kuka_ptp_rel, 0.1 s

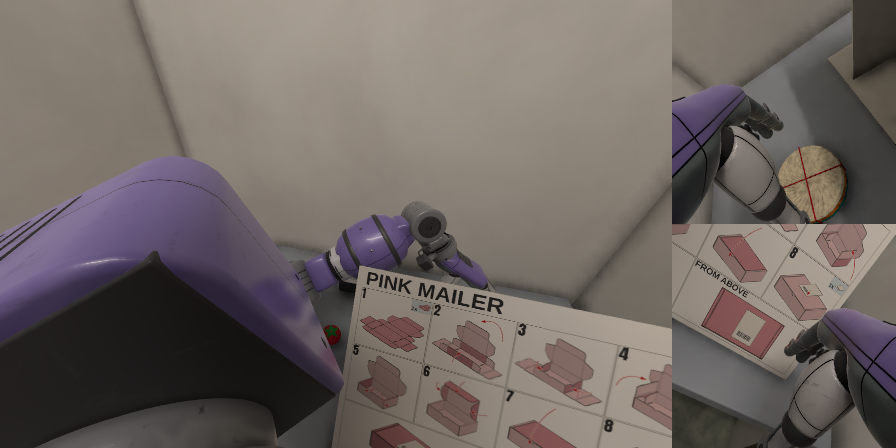R joints 57 48 -25 139 59 -87 15, 398 -125 117, -2 -1 -100, 71 71 -2, 96, tips 15 -12 123, 21 104 125, 4 107 125, -13 107 122. L joints 52 43 -5 105 63 -82 -19, 524 277 80, 2 -2 -100, -80 60 -2, 96, tips 15 12 123, 21 -106 124, 4 -106 125, -12 -107 122. Torso joints 372. Base. Head 66 31. Camera 141 82 494, 35 78 -52, 91 -41 0

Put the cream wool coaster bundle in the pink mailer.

L: PTP_REL {A1 0.13, A2 -0.14, A3 -0.17, A4 -0.24, A5 -0.13, A6 0.11, A7 -0.09}
